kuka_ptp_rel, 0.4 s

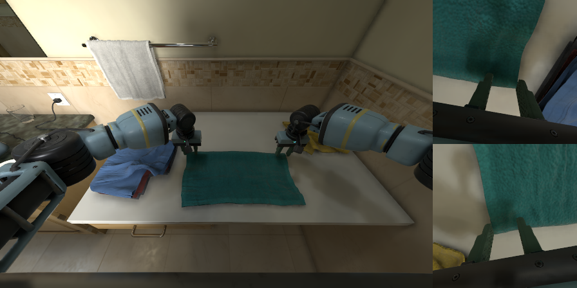R joints 110 39 -101 73 -92 71 34, 612 -300 834, 8 0 -100, -1 100 0, 39. L joints 104 19 -91 68 76 -78 -128, 619 118 835, 11 1 -99, -1 100 1, 39. Torso joints 420. Base. Head 0 46. Camera 187 0 1329, 70 0 -72, 0 -100 0

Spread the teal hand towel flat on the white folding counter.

R: PTP_REL {A1 -2.97, A2 -0.53, A3 -0.36, A4 -1.05, A5 -1.21, A6 -2.92, A7 0.03}
L: PTP_REL {A1 -2.81, A2 0.18, A3 -0.50, A4 0.31, A5 -1.91, A6 2.63, A7 0.75}
